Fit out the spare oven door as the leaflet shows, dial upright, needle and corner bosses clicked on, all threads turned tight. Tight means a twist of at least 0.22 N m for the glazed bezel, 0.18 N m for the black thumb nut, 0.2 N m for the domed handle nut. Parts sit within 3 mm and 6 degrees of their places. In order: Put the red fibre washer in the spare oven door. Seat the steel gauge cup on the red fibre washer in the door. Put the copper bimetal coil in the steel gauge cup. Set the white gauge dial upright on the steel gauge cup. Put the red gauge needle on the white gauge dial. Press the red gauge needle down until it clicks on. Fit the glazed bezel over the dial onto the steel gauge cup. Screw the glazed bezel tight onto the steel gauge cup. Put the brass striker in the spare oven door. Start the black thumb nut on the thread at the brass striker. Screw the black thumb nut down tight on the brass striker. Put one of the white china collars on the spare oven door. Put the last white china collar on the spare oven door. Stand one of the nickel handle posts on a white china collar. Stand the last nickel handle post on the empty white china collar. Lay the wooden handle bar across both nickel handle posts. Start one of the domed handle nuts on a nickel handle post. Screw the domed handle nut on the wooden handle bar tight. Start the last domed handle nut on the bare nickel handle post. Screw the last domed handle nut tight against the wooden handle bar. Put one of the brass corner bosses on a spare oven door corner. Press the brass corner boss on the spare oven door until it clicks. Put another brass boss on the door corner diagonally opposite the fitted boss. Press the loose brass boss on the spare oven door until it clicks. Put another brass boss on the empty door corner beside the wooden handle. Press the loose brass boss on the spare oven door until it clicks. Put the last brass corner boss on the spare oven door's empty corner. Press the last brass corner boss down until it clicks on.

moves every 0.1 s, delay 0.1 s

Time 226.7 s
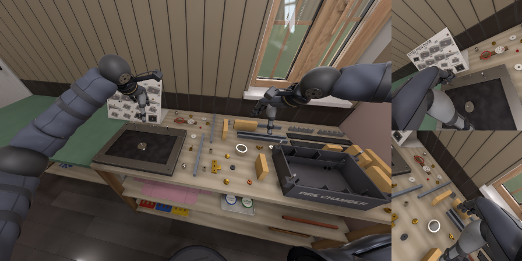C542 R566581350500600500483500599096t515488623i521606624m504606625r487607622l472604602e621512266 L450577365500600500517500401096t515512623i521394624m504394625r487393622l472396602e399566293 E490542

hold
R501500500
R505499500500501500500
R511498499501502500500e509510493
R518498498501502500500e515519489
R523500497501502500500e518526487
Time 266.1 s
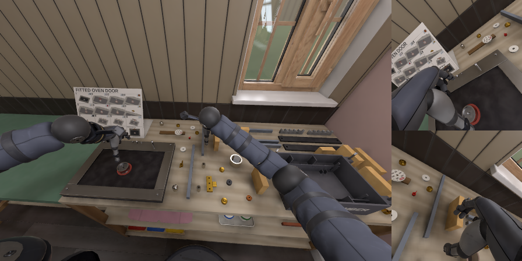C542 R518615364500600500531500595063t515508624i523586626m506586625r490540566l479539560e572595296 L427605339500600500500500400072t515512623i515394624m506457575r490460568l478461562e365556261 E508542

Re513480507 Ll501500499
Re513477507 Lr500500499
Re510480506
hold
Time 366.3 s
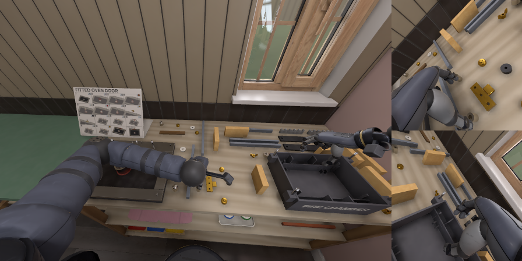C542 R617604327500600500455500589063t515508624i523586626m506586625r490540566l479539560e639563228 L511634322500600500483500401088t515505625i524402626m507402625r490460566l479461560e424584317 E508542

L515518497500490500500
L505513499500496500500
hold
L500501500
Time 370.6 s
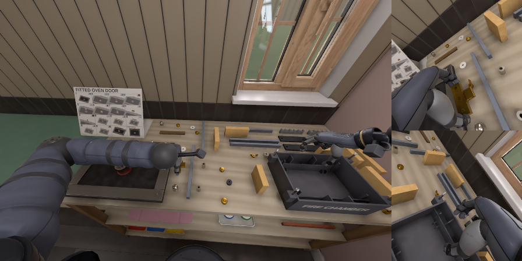C542 R617604327500600500455500589063t515508624i523586626m506586625r490540566l479539560e639563228 L480621331500600500511500401067t515495625i523414625m506414625r490458557l478459551e402576309 E508542

L450497524500473500500
L451498526500472500500
L453499529500471501500e488495491
L455501531500470501500e494495496
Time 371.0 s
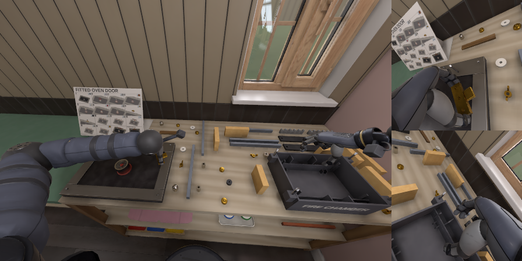C542 R617604327500600500455500589063t515508624i523586626m506586625r490540566l479539560e639563228 L458619341501600500548500412067t515495625i523414625m506414625r490458556l478458551e391574302 E508542

L457501534501470501500e498498499
L458501535501470500500e502499502
L459502536500471500500e506499506
L461504538500472500500
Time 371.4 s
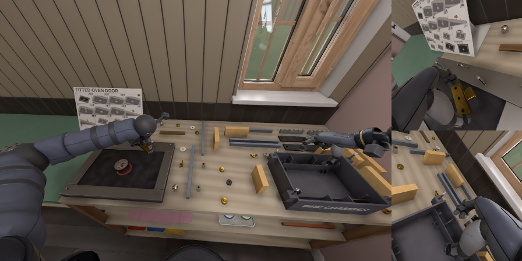C542 R617604327500600500455500589063t515508624i523586626m506586625r490540566l479539560e639563228 L442620354500600500578500437067t515495625i523414625m506414625r490458556l478458551e390572301 E508542

L463506539500474501500
L465509538501476501500
L469514534501480501500
L476518527501486500500
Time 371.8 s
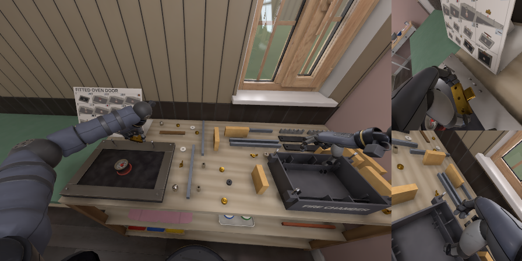C542 R617604327500600500455500589063t515508624i523586626m506586625r490540566l479539560e639563228 L423623372500600499598500478067t515495625i523414625m506414625r490458556l478458551e396573305 E508542

L487520515501492500500
L496517506501496501500
L500509501
hold
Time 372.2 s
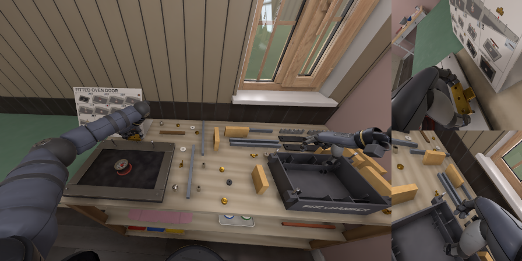C542 R617604327500600500455500589063t515508624i523586626m506586625r490540566l479539560e639563228 L416631380500600500600500493067t515495625i523414625m506414625r490458556l478458551e401576309 E508542

hold
hold
L500500500
L501501501
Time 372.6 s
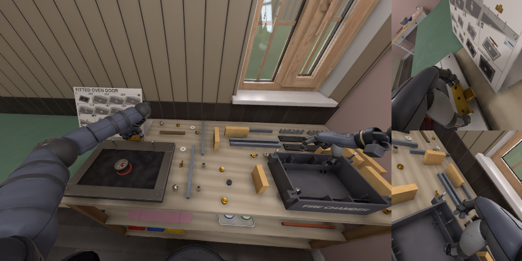C542 R617604327500600500455500589063t515508624i523586626m506586625r490540566l479539560e639563228 L416632380500600500600500493067t515495625i523414625m506414625r490458556l478458551e401577309 E508542

L501502501
L501503500
L500504500
L500505500
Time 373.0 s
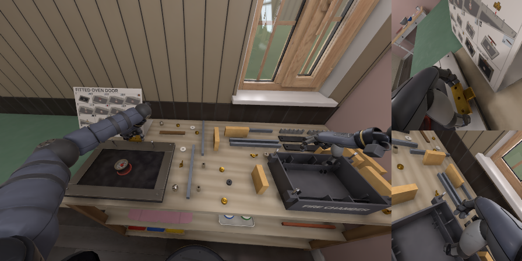C542 R617604327500600500455500589063t515508624i523586626m506586625r490540566l479539560e639563228 L417633380500600500600500493067t515495625i523414625m506414625r490458556l478458551e402577309 E508542

L500505500
L500505500
L500504500e501499501
L500504499e501498502
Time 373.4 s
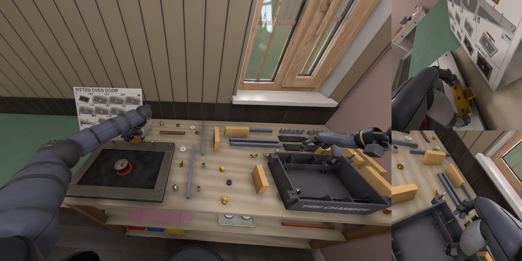C542 R617604327500600500455500589063t515508624i523586626m506586625r490540566l479539560e639563228 L416636380500600500600500493067t515495625i523414625m506414625r490458556l478458551e402578309 E508542

L500504499
L500505500
L500505500
L501504500
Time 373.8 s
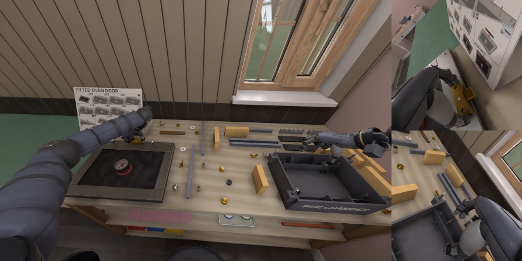C542 R617604327500600500455500589063t515508624i523586626m506586625r490540566l479539560e639563228 L416638380500600500600500493067t515495625i523414625m506414625r490458556l478458551e403579309 E508542

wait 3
Lt500488500i500505500m500506499
Lt501500500i500501500m500501500
Lt500501500i500498500m500499500
Lt500502500i500497500m500497500
Lt500503500i500496500m500496500
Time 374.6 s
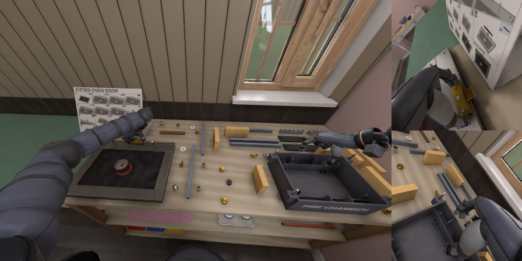C542 R617604327500600500455500589063t515508624i523586626m506586625r490540566l479539560e639563228 L417639380500600500600500493070t515497624i523413625m506413625r490458556l478458551e403579309 E508542

Lt500506500i500493500m500493500r500501502l500501501
Lt500504500r500503503l501503503
Lt500501500r500501506l501502505
L500497499r500500504
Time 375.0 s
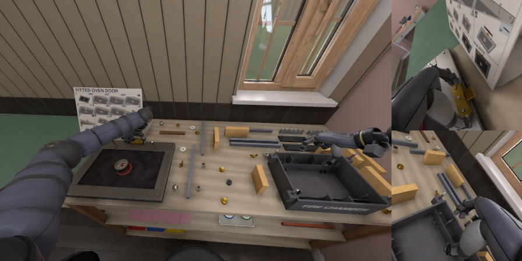C542 R617604327500600500455500589063t515508624i523586626m506586625r490540566l479539560e639563228 L417639381500600500600500493082t515503624i523406625m506406625r490459558l478460552e403579309 E508542

L500490499r500501503l500500502
L500484500r500500502l500500502
L500484500r500500502
L500488500r500500502
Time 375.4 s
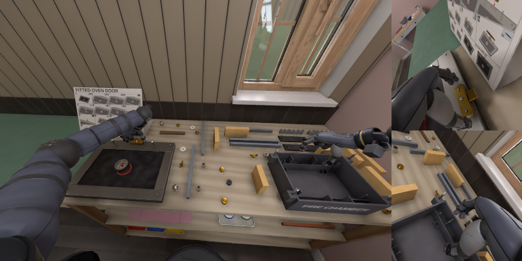C542 R617604327500600500455500589063t515508624i523586626m506586625r490540566l479539560e639563228 L417636380500600501600500493082t515502624i523405625m506405625r490460563l478461556e402578309 E508542

Lr500500502l500500502
Lr500500502
hold
Ll501500501
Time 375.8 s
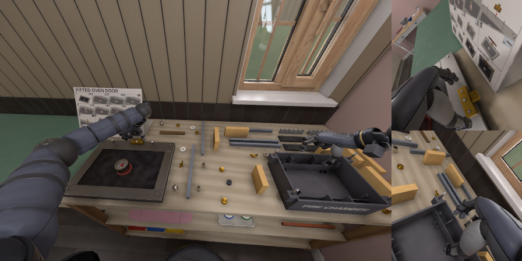C542 R617604327500600500455500589063t515508624i523586626m506586625r490540566l479539560e639563228 L417632380500600500600500493082t515502624i523405625m506405625r490460565l478461558e402577309 E508542

L501494499500502500500t500492500i500509500m500509500
L502484499500505500500t500488500i500512500m500512500
L507478497500514500500t500488500i500512500m500512500
L515480493500525500500t500489500i500512500m500512500
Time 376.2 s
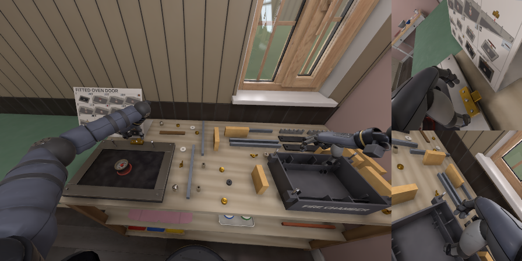C542 R617604327500600500455500589063t515508624i523586626m506586625r490540566l479539560e639563228 L417628380500600500599500487064t515493624i523415625m506414625r490460566l479461559e400576308 E508542

L520486490500532500500t500490500i500505500m500505500e479491486
L520491490499534500500t500497500i500505500m500505500e479490485
L520494491499535500500t500498500i500504500m500504500
L520495492500535499500t500501500i500501500m500501500
